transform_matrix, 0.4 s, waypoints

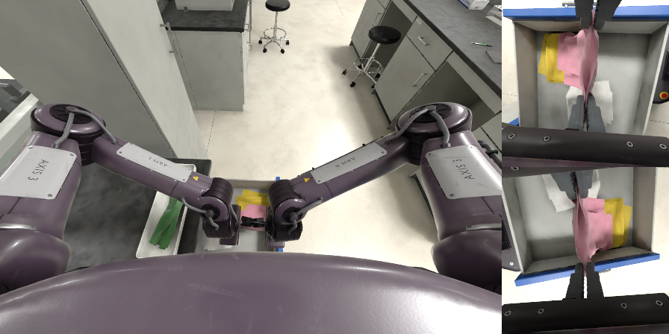R 291 -62 883, 25 7 -97, 97 -5 24, 4. L 297 48 876, 23 -11 -97, -97 5 -24, 4. Base. Head 0 58. Camera 124 0 1528, 53 0 -85, 0 -100 0
right matrix: 0.029 0.969 0.245 0.291 0.996 -0.048 0.072 -0.062 0.082 0.242 -0.967 0.883; gripper: 0.004
left matrix: -0.078 -0.969 0.235 0.297 -0.992 0.052 -0.114 0.048 0.098 -0.242 -0.965 0.876; gripper: 0.004
base: 0.000 0.000 0.000
head: 0.000 1.011

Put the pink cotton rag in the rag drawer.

right matrix: 0.034 0.980 0.194 0.261 0.996 -0.051 0.079 -0.061 0.088 0.191 -0.978 0.874; gripper: 0.006
left matrix: -0.072 -0.981 0.181 0.267 -0.992 0.052 -0.112 0.049 0.100 -0.188 -0.977 0.866
